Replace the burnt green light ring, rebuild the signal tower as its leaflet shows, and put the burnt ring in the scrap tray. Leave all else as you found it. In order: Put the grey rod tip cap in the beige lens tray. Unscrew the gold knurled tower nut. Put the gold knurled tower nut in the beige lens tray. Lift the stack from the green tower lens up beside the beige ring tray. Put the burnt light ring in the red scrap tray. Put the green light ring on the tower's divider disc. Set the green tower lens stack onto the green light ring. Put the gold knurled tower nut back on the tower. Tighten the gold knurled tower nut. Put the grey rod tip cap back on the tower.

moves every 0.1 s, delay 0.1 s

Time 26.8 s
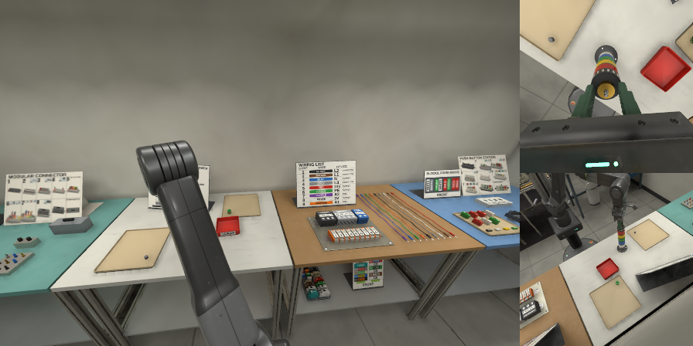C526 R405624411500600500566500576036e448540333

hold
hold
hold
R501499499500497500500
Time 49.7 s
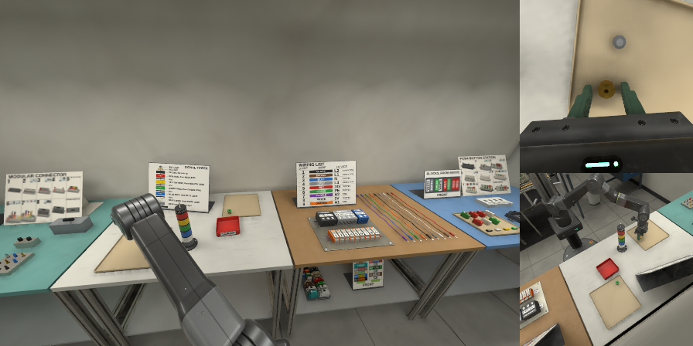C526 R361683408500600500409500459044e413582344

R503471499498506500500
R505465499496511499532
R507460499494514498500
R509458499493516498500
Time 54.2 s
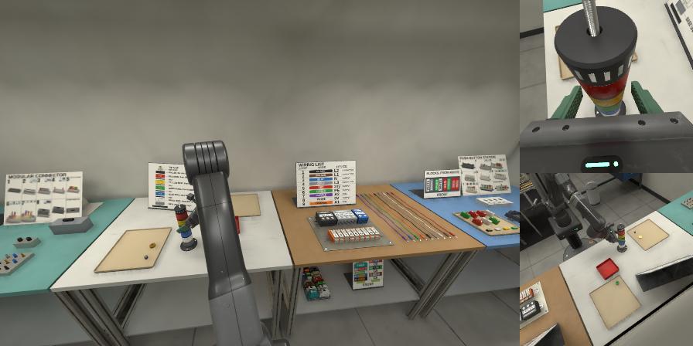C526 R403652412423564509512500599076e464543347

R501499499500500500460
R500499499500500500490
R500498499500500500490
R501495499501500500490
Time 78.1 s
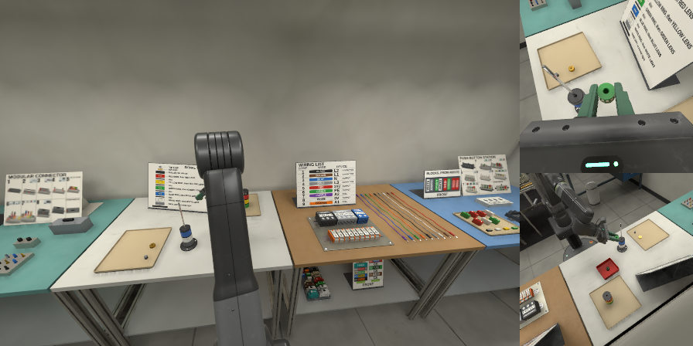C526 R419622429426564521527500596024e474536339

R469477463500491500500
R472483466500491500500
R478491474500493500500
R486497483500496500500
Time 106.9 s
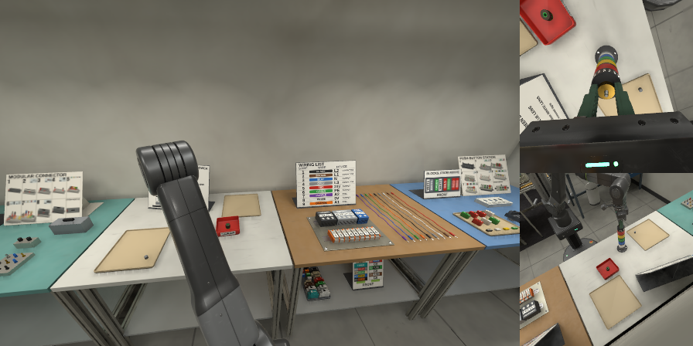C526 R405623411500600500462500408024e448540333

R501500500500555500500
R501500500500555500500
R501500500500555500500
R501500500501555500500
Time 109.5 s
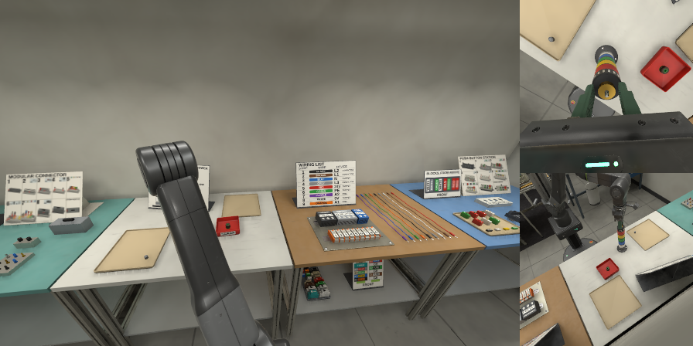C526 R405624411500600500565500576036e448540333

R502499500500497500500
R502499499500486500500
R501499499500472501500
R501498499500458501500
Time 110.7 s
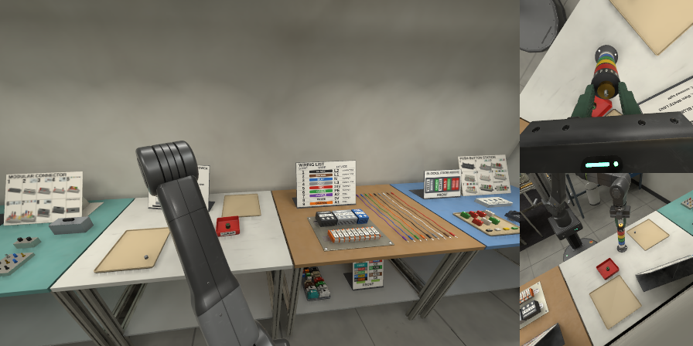C526 R405623411500600500414500551036e448540333

R501499499500445500500
R501499499500445500500
R501499499500445500500
R502499499500446500500
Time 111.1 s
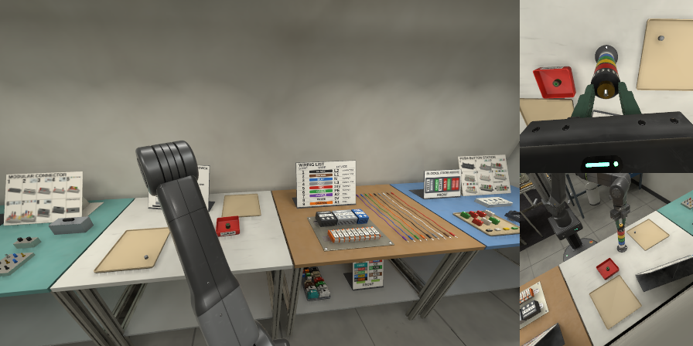C526 R405623411500600500405500470036e448540333

R502499499500446500500
R501499500500445500500
R501499500500445500500
R501499499500445500500
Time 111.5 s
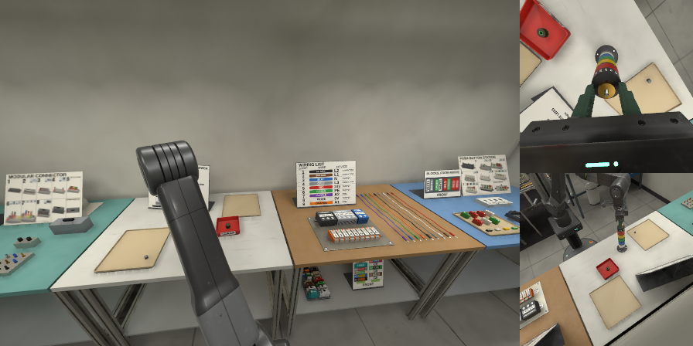C526 R405623412500600500458500409036e448540333

R501499499500445500500
R501499499500446500500
R501499499500446500500
R501499499500445500500
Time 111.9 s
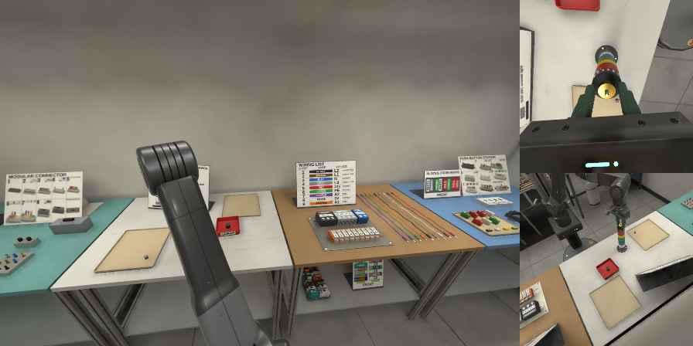C526 R405623412500600500539500408036e448540333

R501499499500445500500
R501499499500445500500
R501499499500445500500
R501499499500446500500
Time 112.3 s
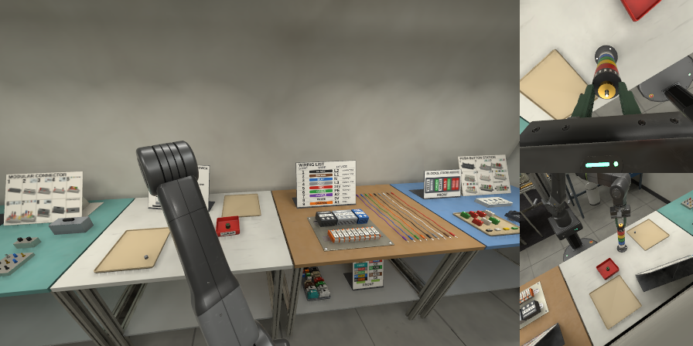C526 R405623412500600500594500467036e448540333

R502499499500447500500
R502499499500454501500
R501499499500465501500
R501499499500480500500
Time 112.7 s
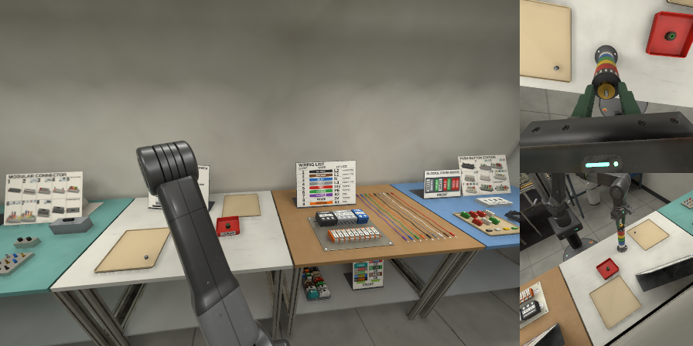C526 R405623412500600500592500539036e448540333

hold
hold
R501499499501500500464
hold
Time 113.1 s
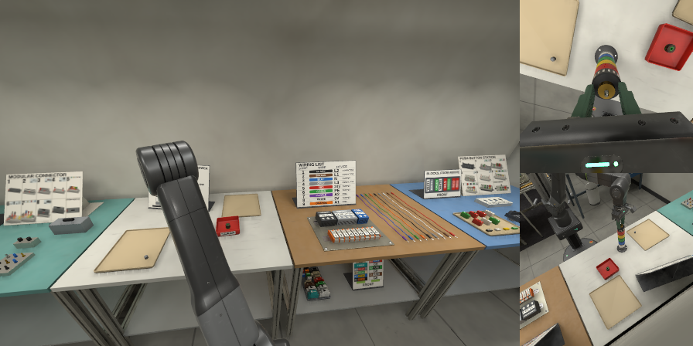C526 R405623411500600500587500549036e448540333

hold
hold
hold
hold
R501499499500503501500
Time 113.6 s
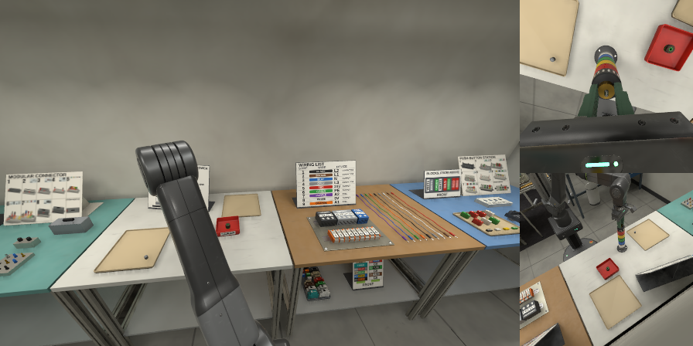C526 R405623411500600501587499549024e448540333

R501499499500514501500
R501499499500528500500
R501499499500542500500
R501499499500551500500
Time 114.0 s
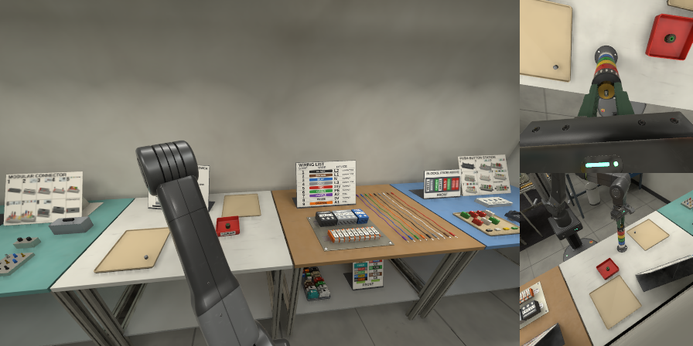C526 R405623411500600500596500529024e448540333

R501499499500554500500
R501499499500554500500
R501499499500554500500
R501499499500555500500
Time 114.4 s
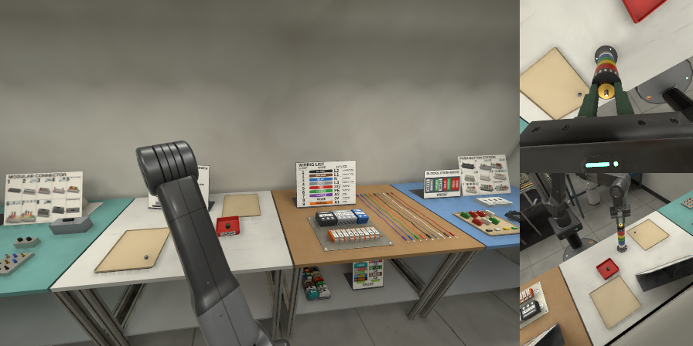C526 R405623411500600500588500452024e448540333

R501499500500555500500
R501499500501555500500
R501499499501555500500
R501499499500555500500
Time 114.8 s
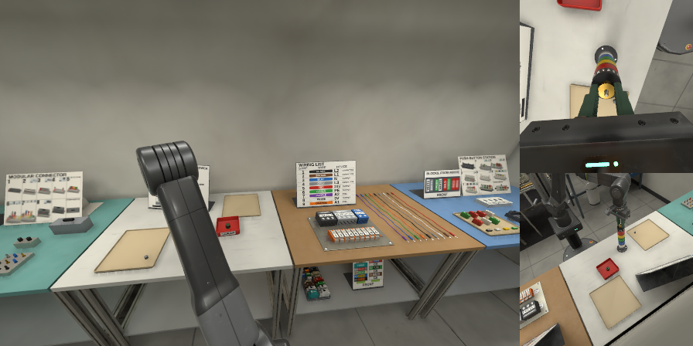C526 R405623412500600500523500403023e448540333

R501499499500555500500
R501499499501555500500
R501499499501554500500
R501499499501554500500
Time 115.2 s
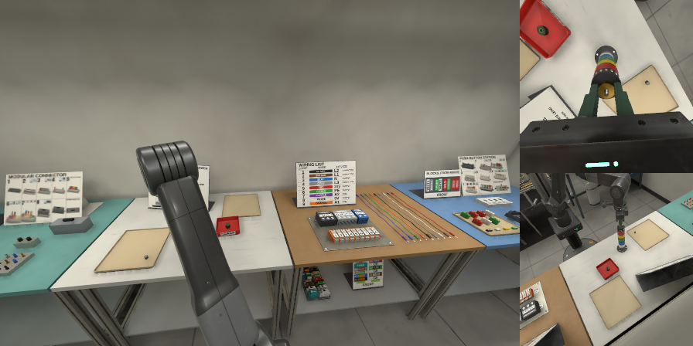C526 R405623411500600500443500418023e448540333

R501499499500555500500
R501499499500555500500
R501499499500555500500
R501499499500555500500
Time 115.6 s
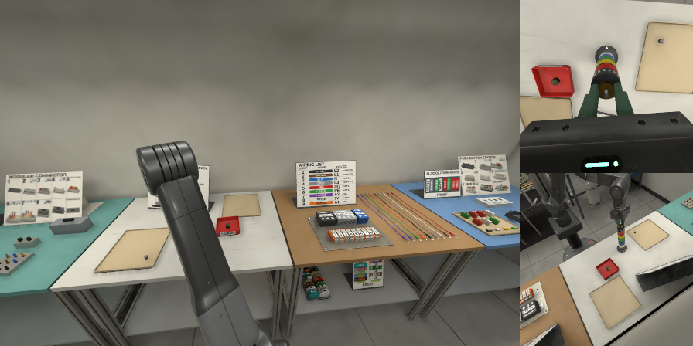C526 R405623411500600500401500486023e448540333

R501499499500555500500
R501499499500555500500
R501499499501555500500
R501499499501555500500
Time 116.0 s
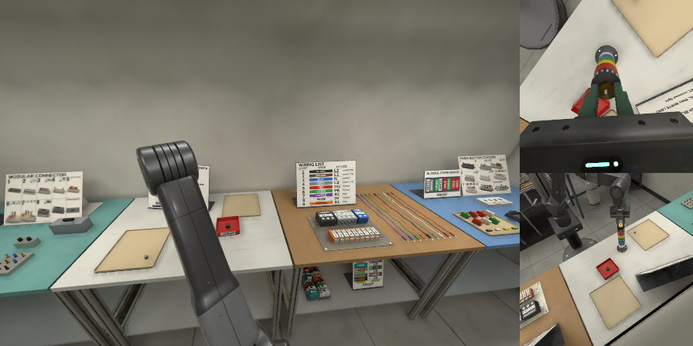C526 R405624411500600500423500564023e448540333

R501499499500554500500
R501499499500554500500
R501499499500555500500
R501499499500554500500
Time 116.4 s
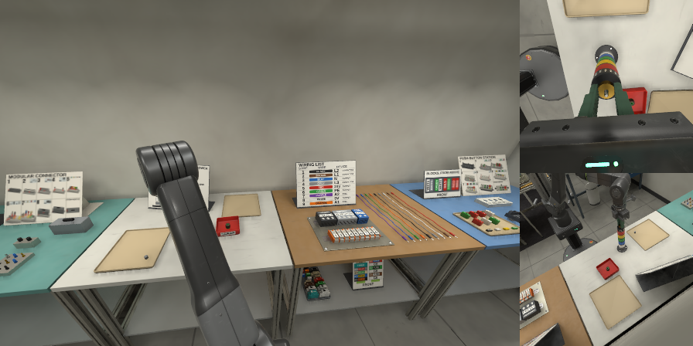C526 R405624411500600500496500600023e448540333

R501499499501546500500
R501499500501535500500
R501499500500520500500
hold
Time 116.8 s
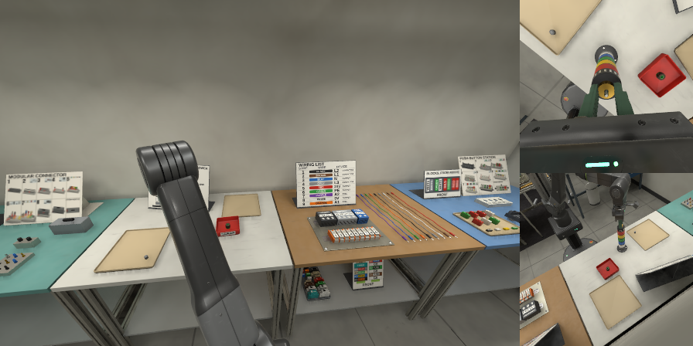C526 R405624411500600500560500580023e448540333

hold
R501499499501500500514
R501499499501500500513
hold
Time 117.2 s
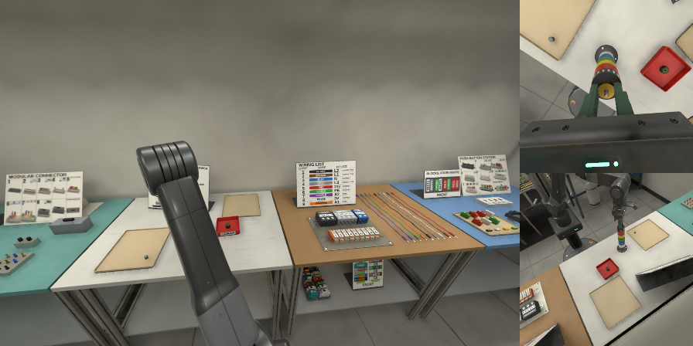C526 R405624411500600500565500576023e448540333

hold
hold
hold
R501499500500497500500
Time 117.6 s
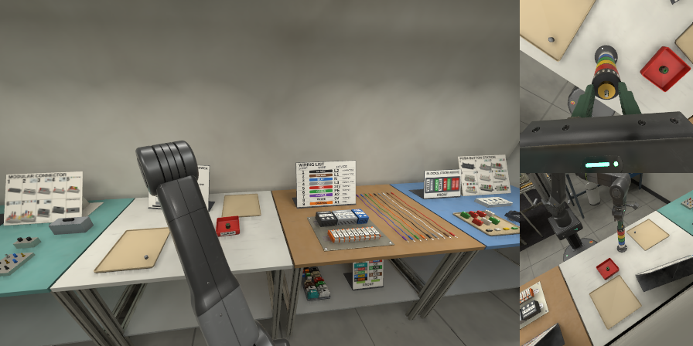C526 R405624411500600500565500576036e448540333

R501499500500485500500
R501499499500472500500
R501499499500459500500
R501499499500450500500
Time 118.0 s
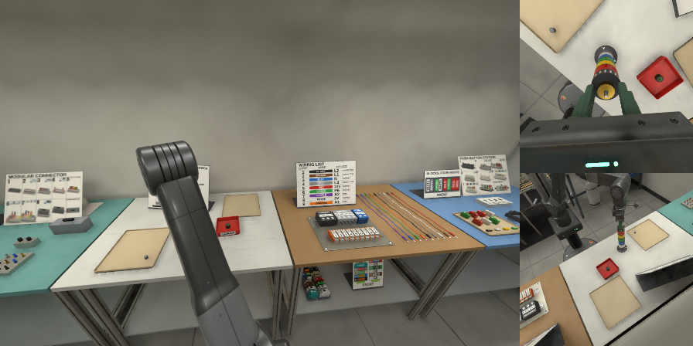C526 R405624412500600500547500588036e448540333

R502499499500446500500
R502499499500445500500
R501499499500445500500
R501499499499445500500
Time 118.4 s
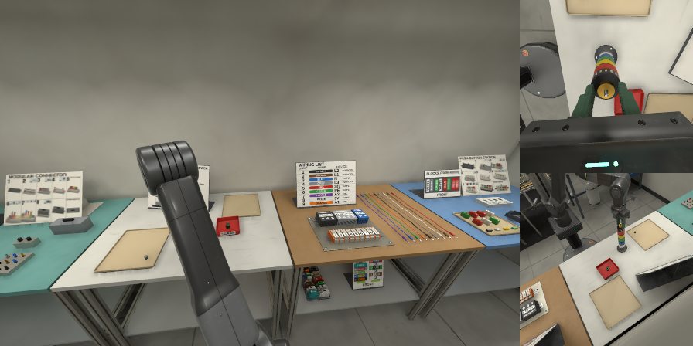C526 R405624412500600501470500595036e448540333

R501499499499445500500
R501499499500446500500
R501499499500446500500
R501499499500445500500
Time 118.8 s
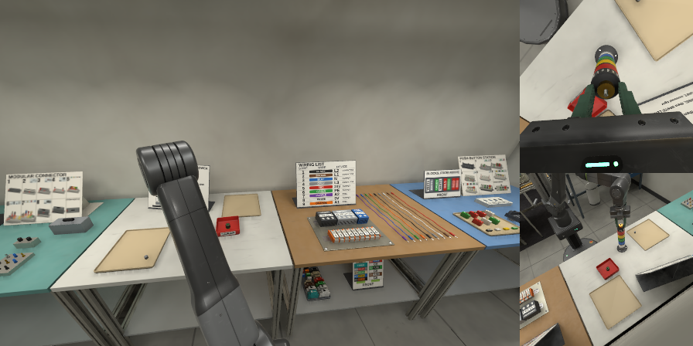C526 R405624411500600500409500542036e448540333

R501499499500445500500
R501499499500445500500
R501499499500445500500
R502499499500446500500
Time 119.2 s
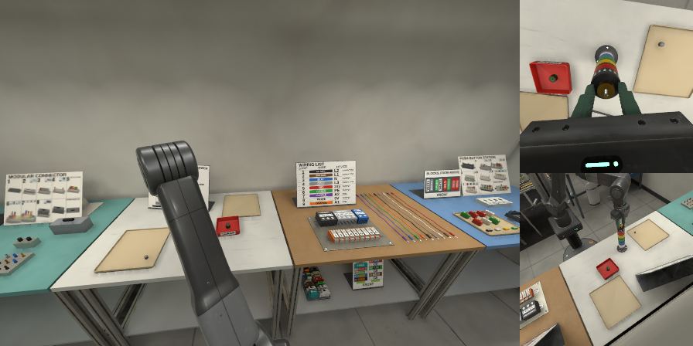C526 R405624411500600500408500460036e448540333

R502499499500446500500
R501499499500445500500
R501499499500445500500
R501499499500445500500
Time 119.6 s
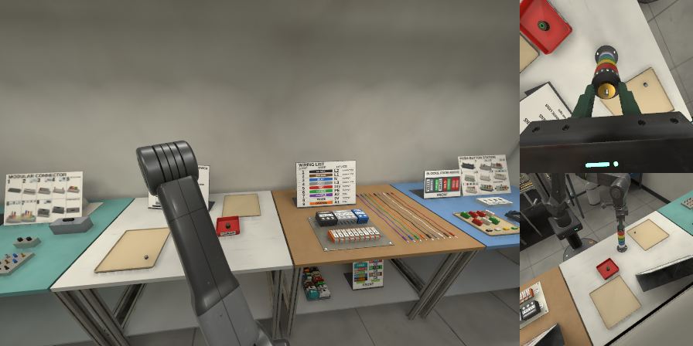C526 R405624411500600500458500409036e448540333

R501499499500445500500
R501499499500446500500
R501499499500446500500
R501499499500445500500
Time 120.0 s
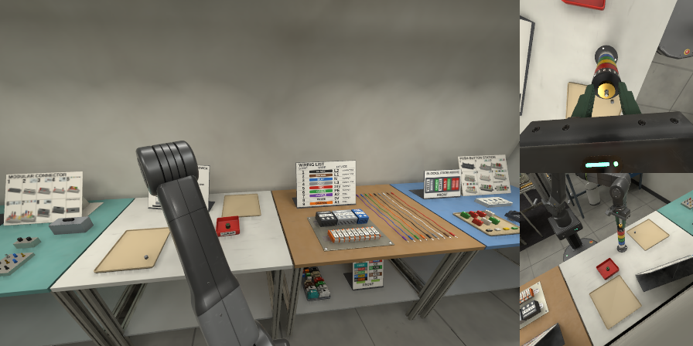C526 R405624411500600500548500412036e448540333

R501499499500445500500
R501499499500445500500
R501499499500445500500
R502499500500447500500
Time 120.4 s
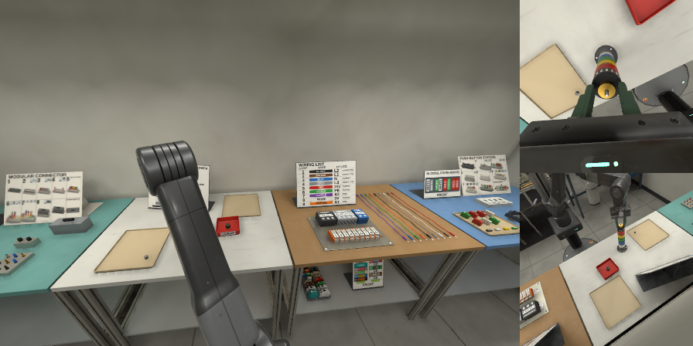C526 R405624411500600500594500467036e448540333

R502499500500455501500
R501499499500465501500
R501499499500480500500
R501499499500493500500
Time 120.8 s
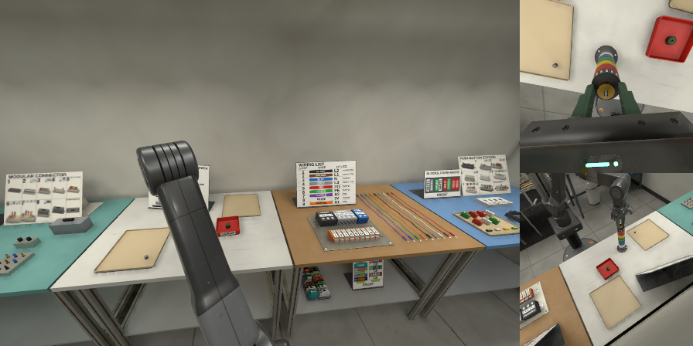C526 R405624412500600500590500544036e448540333

hold
R501499499500500500464
hold
R501499499
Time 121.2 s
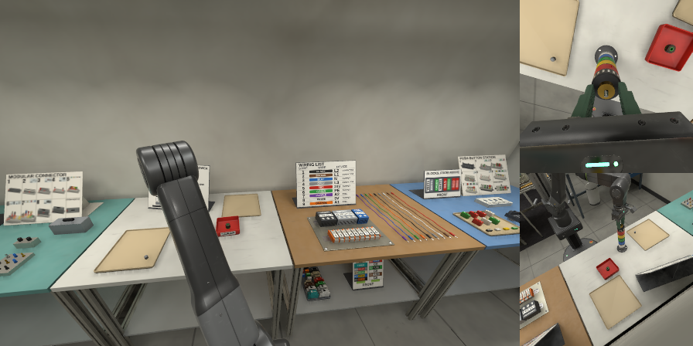C526 R405624412500600500587500549036e448540333

hold
hold
hold
R501499499500503500500
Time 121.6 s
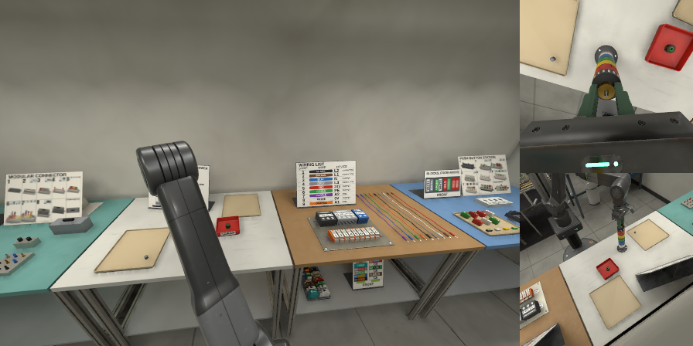C526 R405624412500600500587500549025e448540333

R501499499500515500500
R501499499501528500500
R501499499501541500500
R501499499500550500500
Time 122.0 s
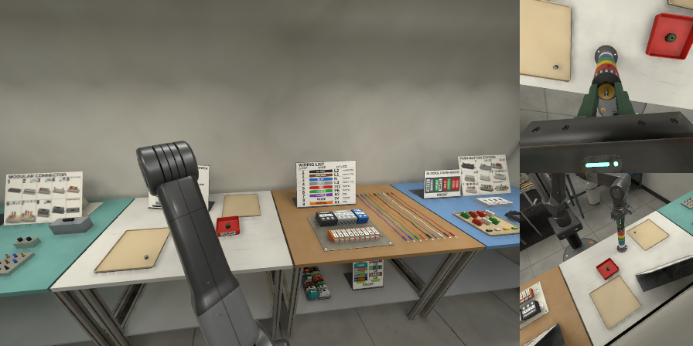C526 R405624412500600500596500529025e448540333

R501499499500554500500
R501499499500555500500
R501499499500555500500
R501499499500555500500
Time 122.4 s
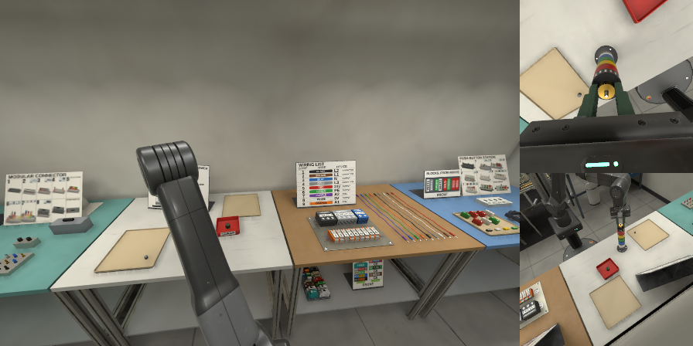C526 R405624412500600500588500452025e448540333

R501499499500555500500
R500499499501555500500
R500499499501555500500
R500499499500554500500
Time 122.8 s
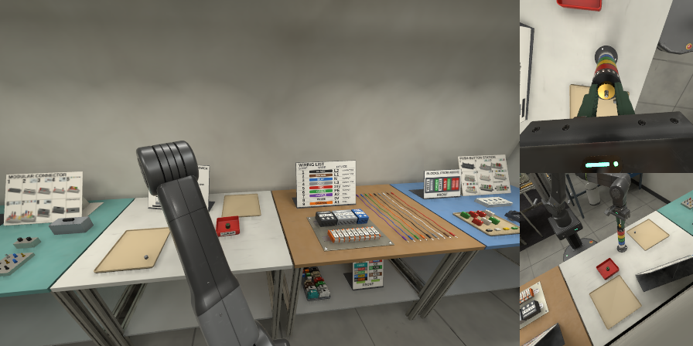C526 R405624411500600500523500403025e448540333

R500499499500554501500
R500499500501555500500
R500499500501555500500
R500499500501555500500
